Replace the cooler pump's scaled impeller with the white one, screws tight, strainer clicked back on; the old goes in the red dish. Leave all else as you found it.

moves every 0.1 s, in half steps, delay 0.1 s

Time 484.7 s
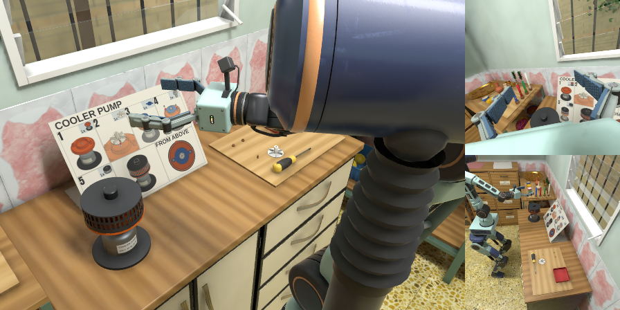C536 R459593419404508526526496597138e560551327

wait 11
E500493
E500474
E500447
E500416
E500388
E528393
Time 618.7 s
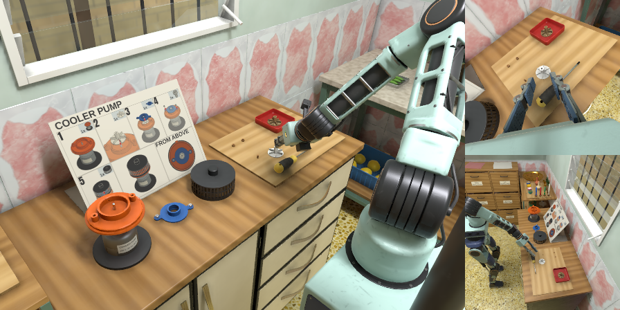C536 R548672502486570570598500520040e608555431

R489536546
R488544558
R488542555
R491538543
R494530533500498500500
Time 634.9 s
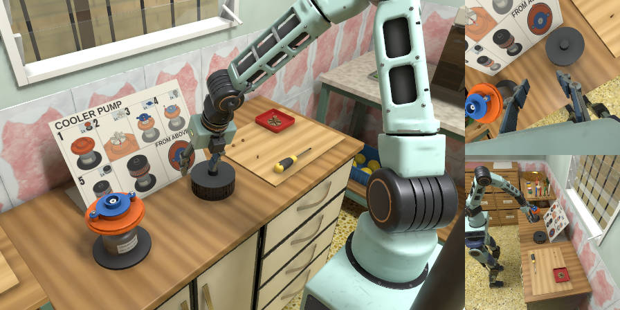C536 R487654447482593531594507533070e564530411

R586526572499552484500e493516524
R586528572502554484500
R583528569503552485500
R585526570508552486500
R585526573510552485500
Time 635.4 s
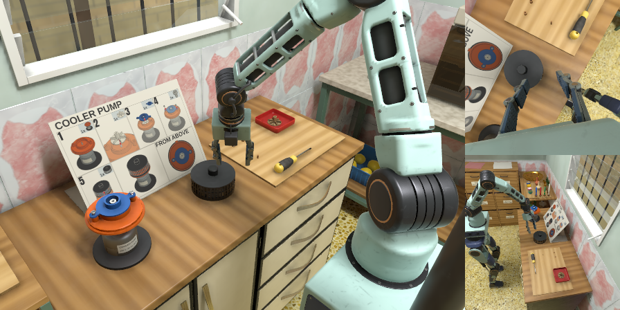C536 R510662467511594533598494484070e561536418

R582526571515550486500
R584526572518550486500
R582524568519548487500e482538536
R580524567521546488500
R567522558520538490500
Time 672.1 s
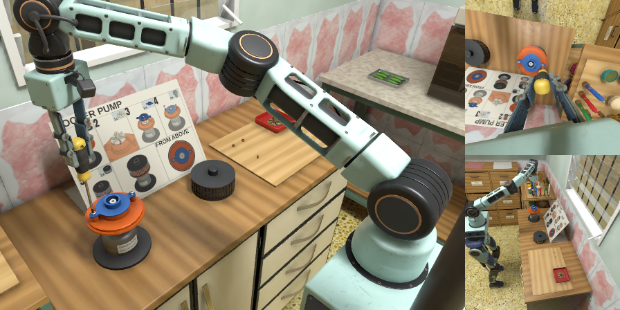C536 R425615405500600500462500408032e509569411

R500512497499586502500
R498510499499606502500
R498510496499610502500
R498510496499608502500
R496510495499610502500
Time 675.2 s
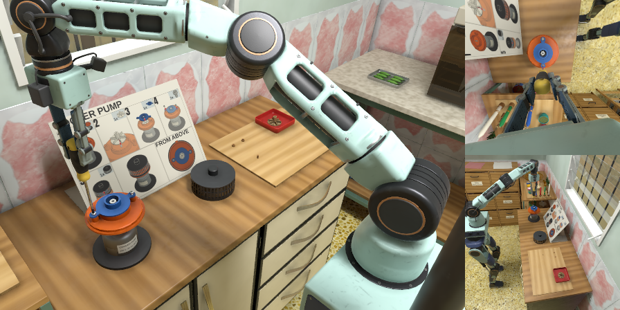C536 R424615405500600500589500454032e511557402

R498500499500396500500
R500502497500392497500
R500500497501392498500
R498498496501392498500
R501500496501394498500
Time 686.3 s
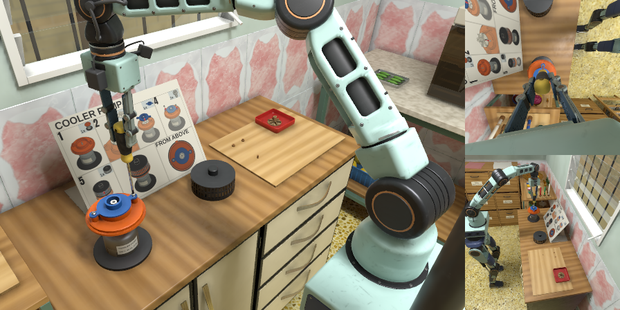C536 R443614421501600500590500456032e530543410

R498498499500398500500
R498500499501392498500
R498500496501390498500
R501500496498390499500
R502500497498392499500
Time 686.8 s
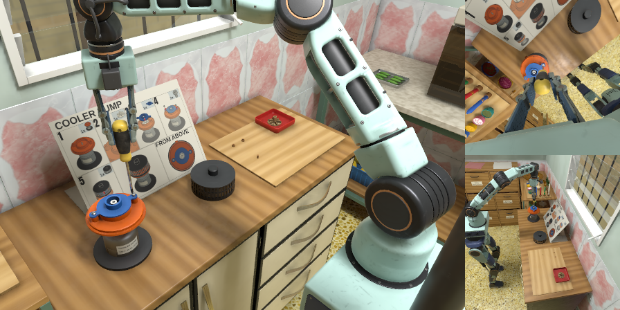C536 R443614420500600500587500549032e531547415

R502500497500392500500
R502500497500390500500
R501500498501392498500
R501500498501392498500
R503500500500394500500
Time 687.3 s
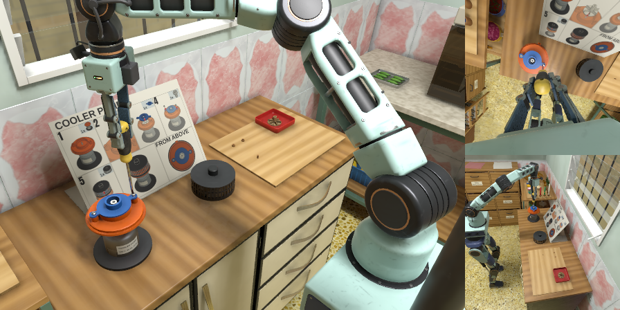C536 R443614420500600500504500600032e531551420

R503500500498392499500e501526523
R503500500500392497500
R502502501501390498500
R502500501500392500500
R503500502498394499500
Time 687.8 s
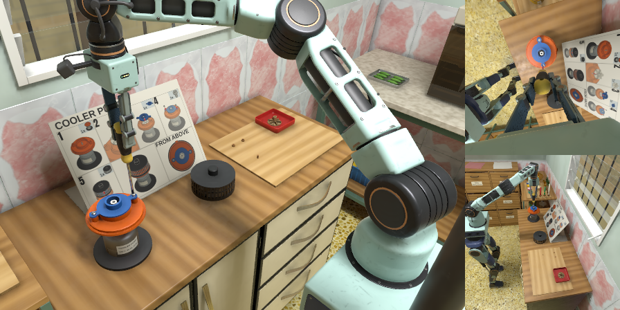C536 R444614420500600500417500555032e531557425

R502500501501392498500
R502502501501392498500
R502500501501390498500
R500500503498390499500
R498500503498392499500
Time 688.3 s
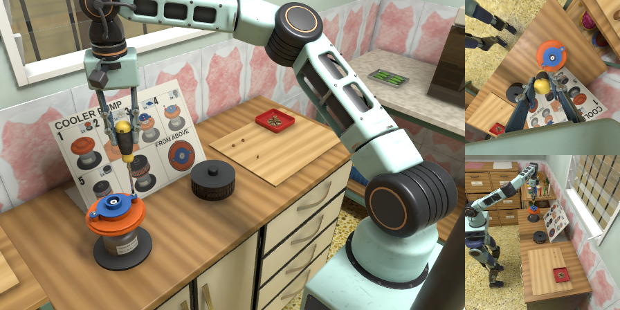C536 R444614420500600500409500458032e530562428

R498500503501394498500e491524509
R499500502501400498500
R500500500500436500500
R500498500500478500500
hold
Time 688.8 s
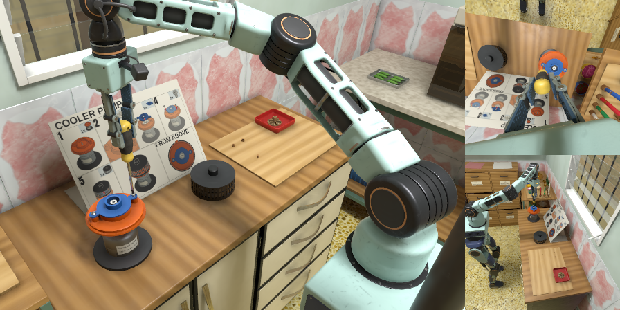C536 R444614421500600500465500406032e529566430

hold
R500510500
R502516501500508500500
R503514500500544500500
R501512498499586502500
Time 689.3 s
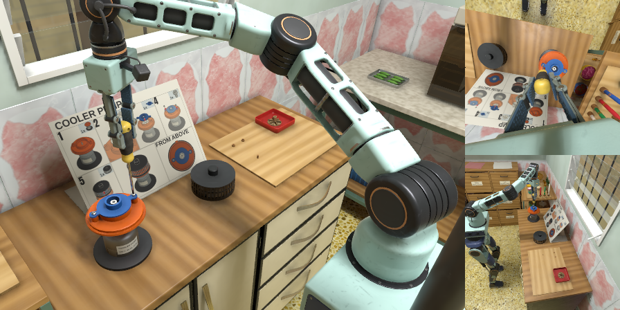C536 R445614421500600500460500408032e530565430

R500510497497606500500
R498510499498610499500
R498510496498608499500
R498510496500610500500e503488492
R500510497499610502500
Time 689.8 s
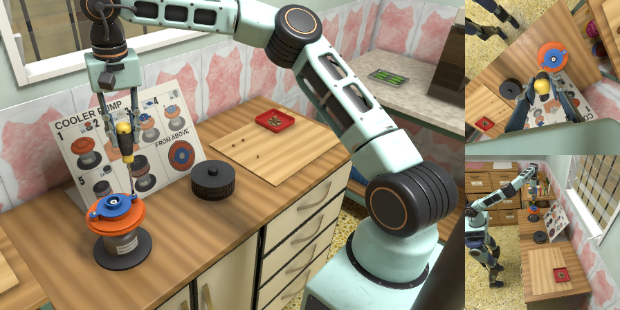C536 R444615420500600501402500481032e531560427

R498510499497612500500
R496510499497608500500
R496510499498610499500
R496510499500610500500
R497510498499610502500
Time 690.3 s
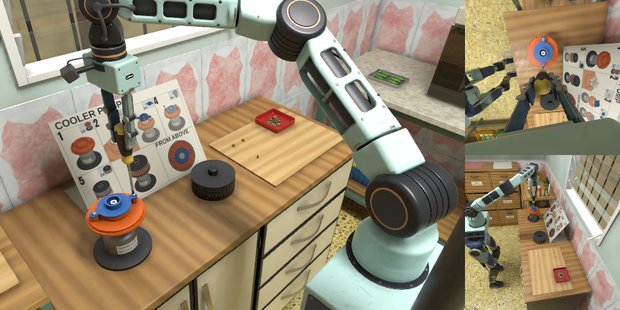C536 R444615420500600500433500574032e531555423

R497510500499608502500
R496510502497608500500
R494510501497608500500
R496510499500610500500
R497510500500608500500
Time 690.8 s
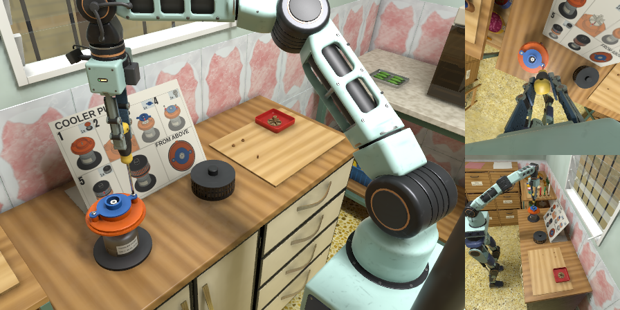C536 R443615420500600500527500596032e531549418

R498510503499610502500
R499510504499610502500
R498510503499608502500e501490488
R499510502499610502500
R499510502499608502500
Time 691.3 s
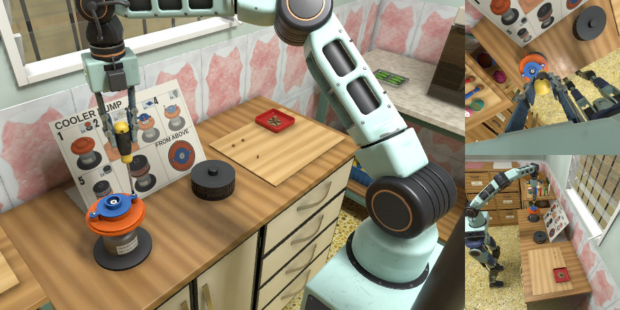C536 R443615421500600500596500527032e531546413

R500508503499610502500
R500508503500602500500
R499506502500564500500
R499506502500524500500
hold
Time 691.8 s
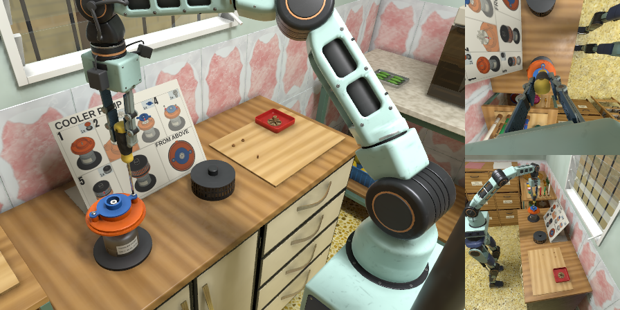C536 R443615421500600500587499451032e530543409

hold
R498500499
R498492499502492501500
R498492499500454500500
R498494499500414500500
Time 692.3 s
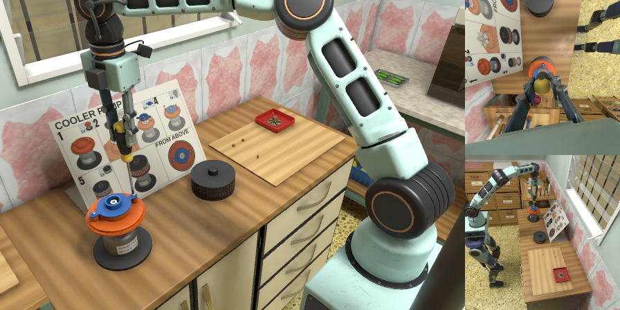C536 R443614421500600500593500464032e530543410

R497500500500396500500
R497500498500394500500
R498500496500392500500
R498500496501390498500
R500500497501392498500
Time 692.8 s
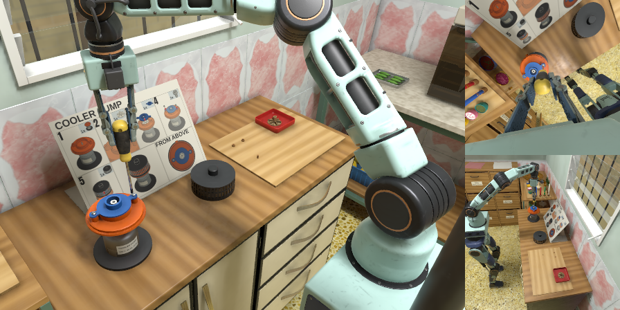C536 R443614420500600500581500559032e531547415

R501500496498394499500
R503500495498390499500
R502500497500392500500
R502500497501394498500e501522523
R503500500501394498500
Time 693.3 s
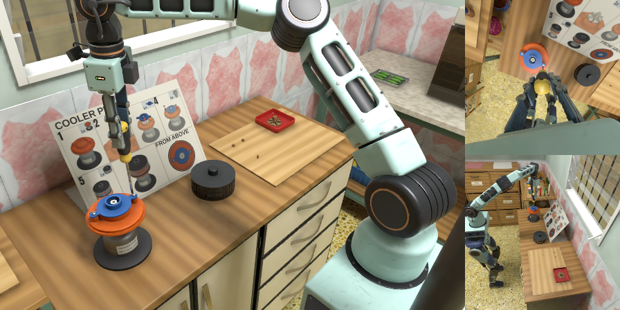C536 R443614419500600500493500600032e531552420

R502502501498392499500
R503500500498392499500
R503500500501392498500
R503500500501392498500
R504500501498392499500
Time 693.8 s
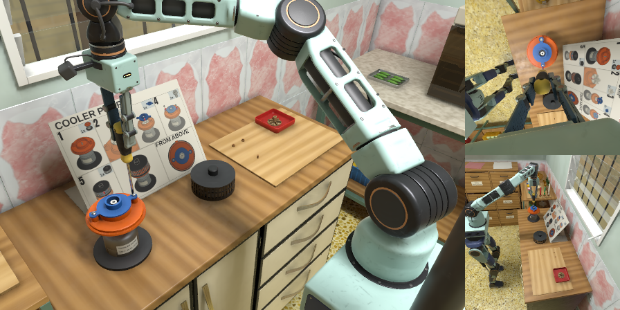C536 R444614420500600500411500547032e531557425

R503500502498392499500
R503500502500394500500
R502500501501390498500
R500500503501390498500
R499500504501394498500
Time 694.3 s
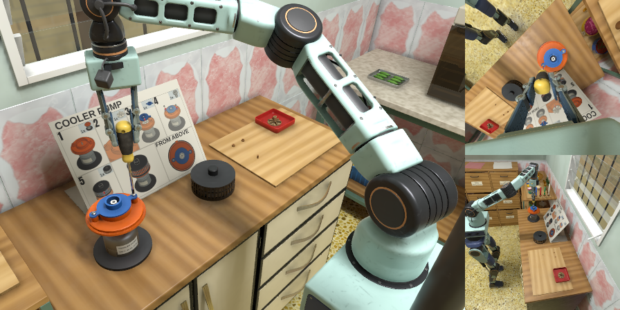C536 R445614420500600500413500450032e530562428

R499500504500390500500e492526511
R499500502498400499500
R499500502501438498500
R500498500501478498500
R501500498500496500500
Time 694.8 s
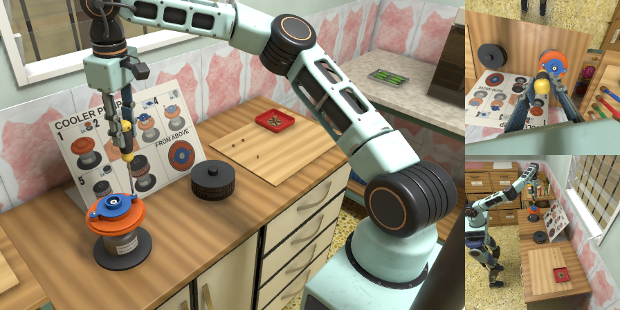C536 R444614421500600500466500406032e529566430

hold
hold
R498508499
R498514499500506500500
R501512498500544500500
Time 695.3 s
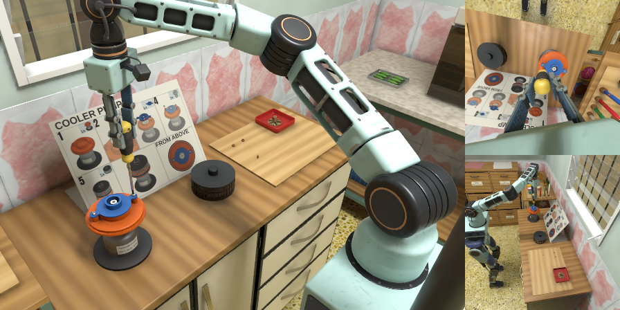C536 R444614421500600500464500407032e529566430

R500512497500586500500
R500510497499604502500
R500510497497610500500
R498510496497612500500
R496510495497610500500
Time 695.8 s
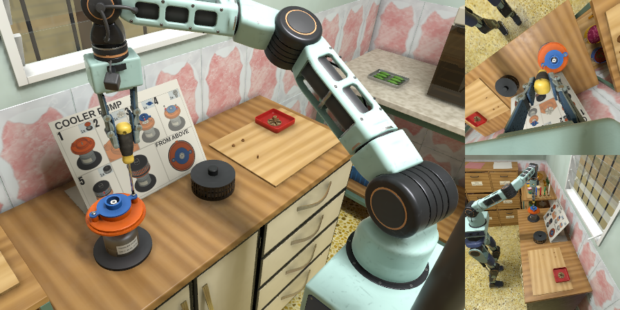C536 R445615420500600501404500471032e531561428

R496510495497610500500e500488493
R496510495497610500500e500490493
R495510497497610500500
R495510497499610502500
R495510497499610502500
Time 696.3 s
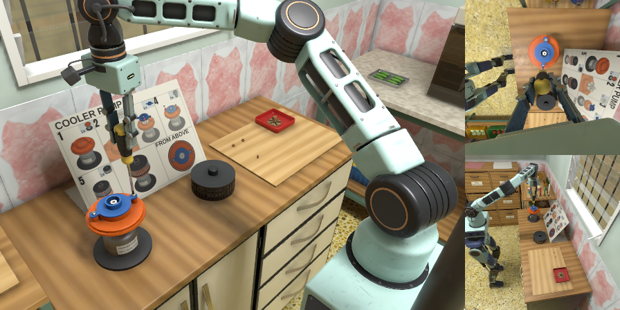C536 R444615419500600501425499566032e531556424

R496510499499610502500
R494510501497608500500
R494510501497608500500
R496510499499610502500
R497510500499610502500
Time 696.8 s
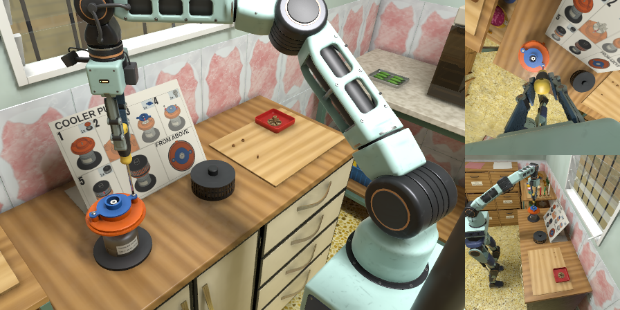C536 R443615420500600501517499598032e530551419

R496510502499610502500
R496510502499610502500
R496510502499610502500
R499510502498608503500
R499510502498608503500
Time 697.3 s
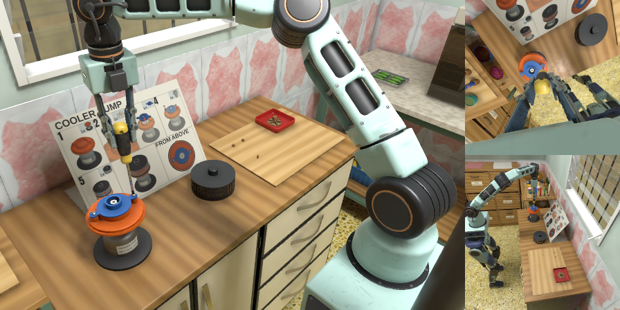C536 R443615421501600501593499537032e530546414

R499510502499610502500
R497508500499612502500e502488487
R499508502499602502500
R499506502499564502500
R498506499500522503500
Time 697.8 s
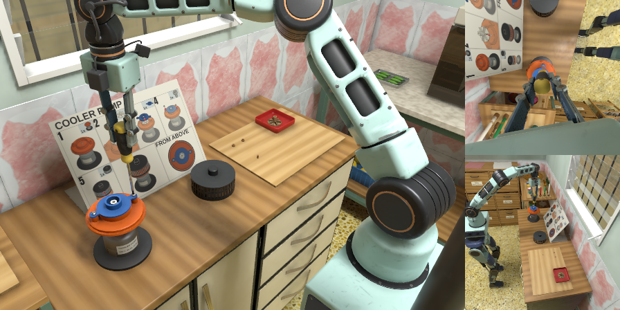C536 R443615421501600500588499452032e530544410

hold
R497506500
hold
R497500500
R497494500499494502500
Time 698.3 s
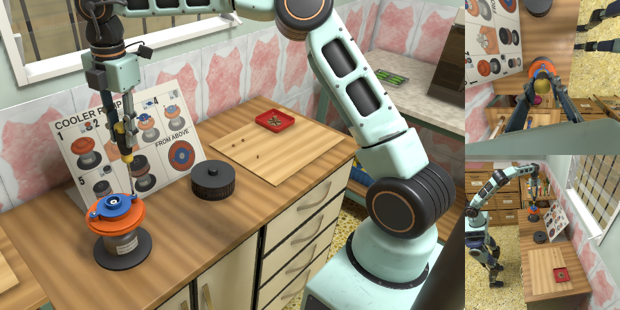C536 R443615421501600500587499450032e530543410

R496492499499456502500
R495494497500414500500
R497498498502396501500
R498500496500392500500
R500500497500392500500
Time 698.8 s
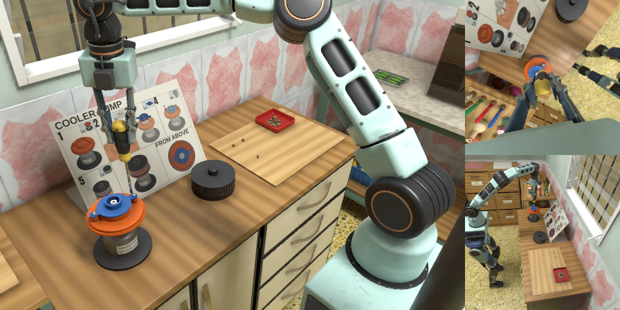C536 R442614421500600500598500521032e530546413

R500500497501392498500
R501500496501394498500
R501500496500394497500
R502502497498392499500
R502502497500390500500
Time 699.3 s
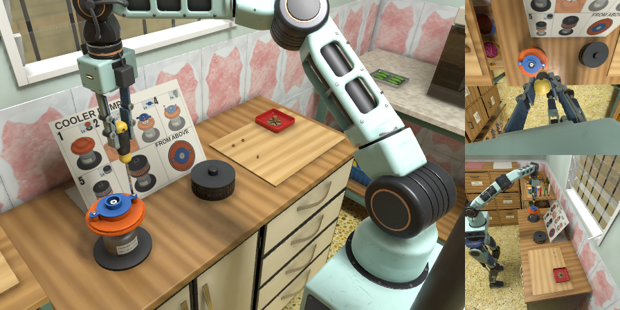C536 R443614420500600500533500594032e531550418

R502500497500392500500
R502500497501390498500e499524522
R503500500500392497500
R504500501498394499500
R503500500498392499500
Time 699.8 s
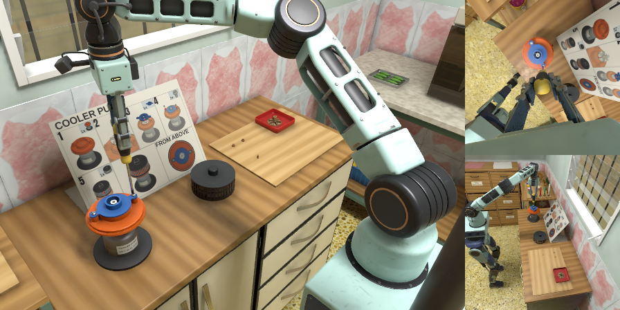C536 R443614419500600500438500578032e531555423

R503500500500390500500
R504500501501392498500
R504500501501394498500
R502500501498392499500
R500500503500390497500
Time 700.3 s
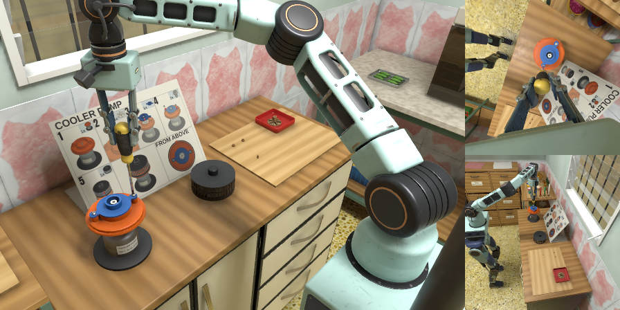C536 R444614420500600500401500488032e531560427

R501500506501390498500
R500500503500392500500
R500500503500392500500
R499500504501400498500e493524510
R499500502501438498500
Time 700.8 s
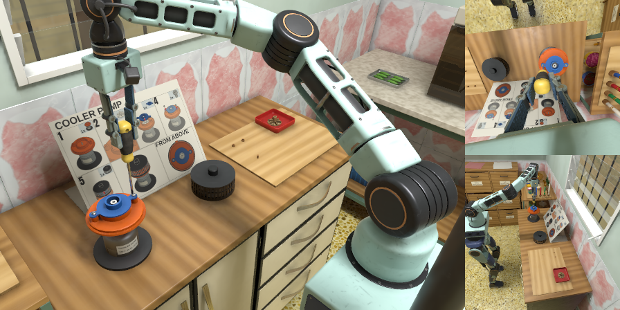C536 R444614421500600500457500410032e529566430

R497500500500478500500
hold
hold
R503500500
R507500500
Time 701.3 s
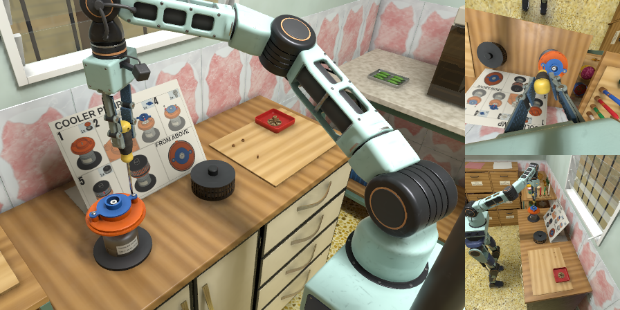C536 R444614421500600500466500406032e529566430

R506508499
R503516500498508499500
R501514498498546499500
R501514496498586499500
R499512494498604499500
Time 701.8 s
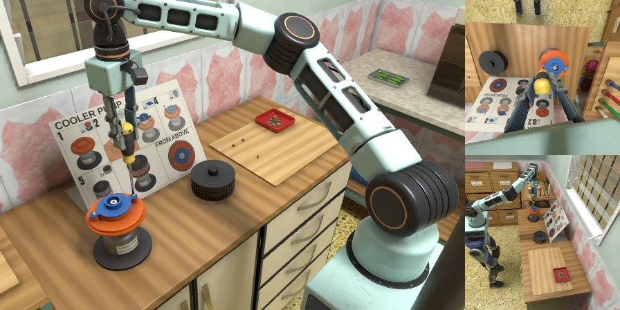C536 R445615421499600500437500422032e531565430

R499512494498608499500
R499512494498608499500
R497512493498608499500
R496512495498608499500
R495512497496608499500
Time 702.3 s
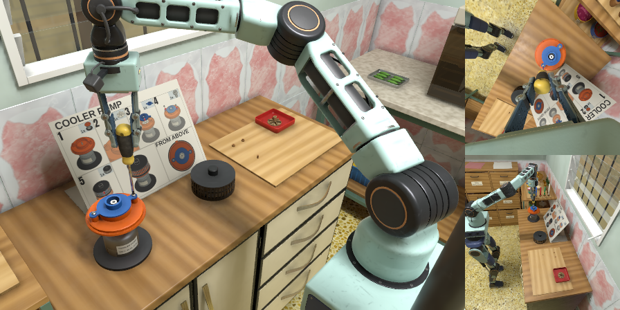C536 R445615419499600502401499512032e532558426

R494512498496610499500e497492490
R494512498497610500500e495492489
R494512498497610500500
R494510498497610500500
R494510501497612500500
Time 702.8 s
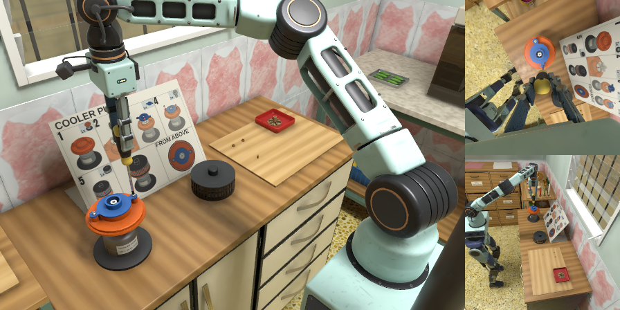C536 R443615419500600501458499591032e531554422

R494510501497608500500
R496510502497608500500
R496510502497610500500
R498510503497610500500
R498510503497610500500
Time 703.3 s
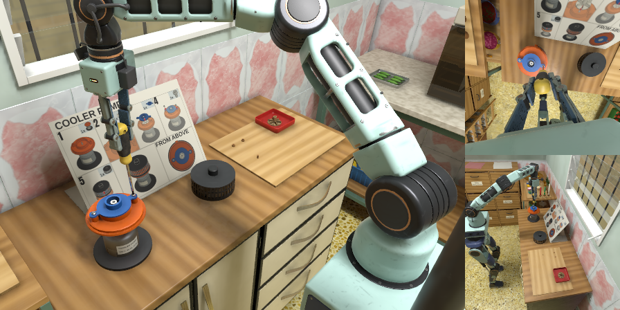C536 R443615420500600501556499583032e530549417

R498510503499608502500
R499510502499608502500
R500510503499610502500
R500510503499608502500
R502508504499610502500
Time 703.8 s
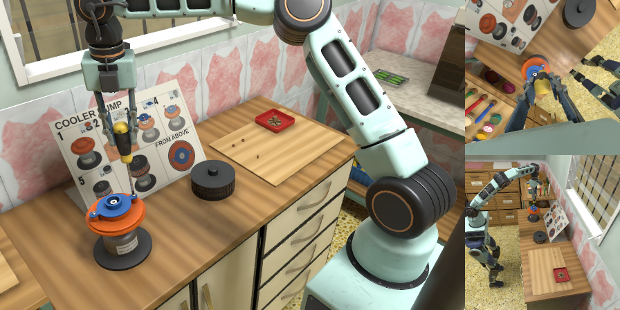C536 R443615421500600500600500497032e530545412

R502508501499602502500
R502506501499564502500
R498506499500522500500
hold
hold
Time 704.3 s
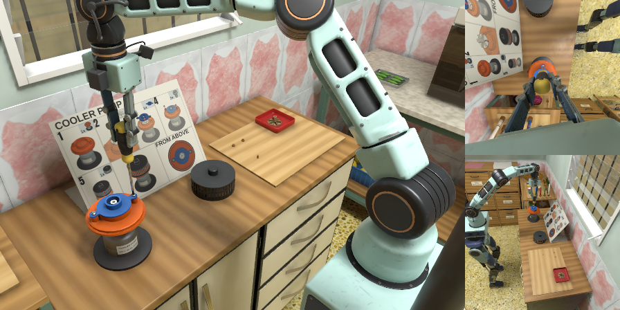C536 R443615422501600500587499450032e530543409

R499500502
R499492502499494502500
R498492499499456502500
R495496497500414500500
R495500497500394500500e500520524
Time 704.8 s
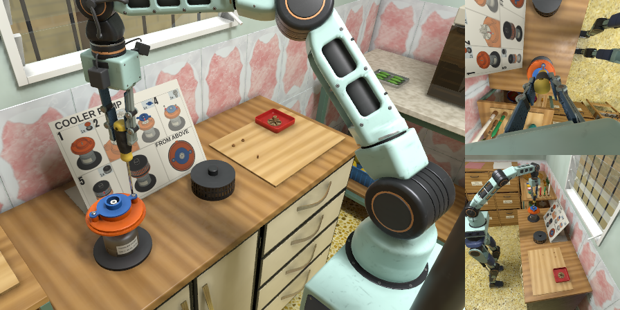C536 R443614421500600500598500481032e530544411

R495500497500394500500
R498500496500392500500
R497500493500392500500
R499500494501390498500
R499500494501394498500
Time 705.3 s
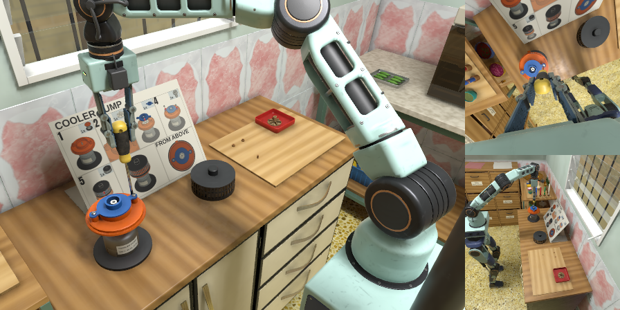C536 R442614420500600500568500573032e530549416

R500500493500392500500
R503500495500392500500
R505500496500390500500
R503500495500394497500
R504500498500394497500
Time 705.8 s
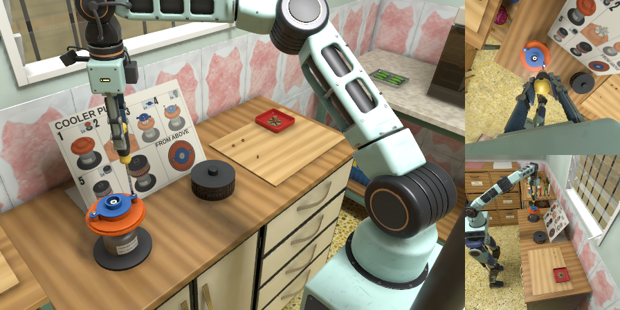C536 R443614419500600500474500597032e531553421

R504502498500390500500
R506500499500392500500e504522522
R507500500501392498500
R504500501500392497500
R503500502500390497500
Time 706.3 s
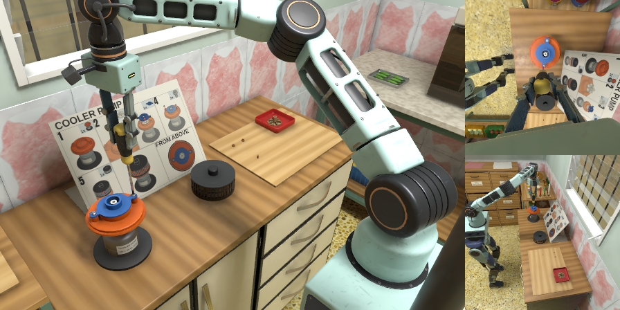C536 R444614419500600500404500529032e531558426

R502500504498390499500
R504500505500392500500
R504500505500392500500
R502500504501392498500
R499500504501392498500
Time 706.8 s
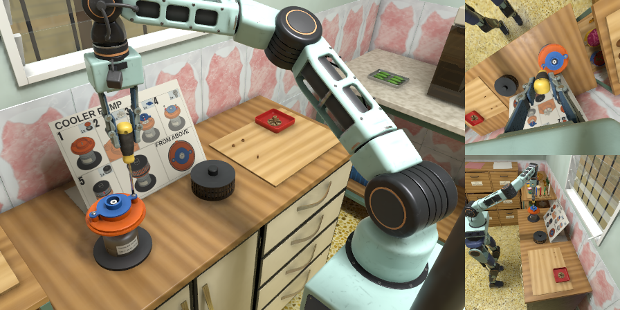C536 R445614420500600500426500433032e531563429

R499500504501398498500e491524509
R499500504500438500500
R499500502
hold
hold
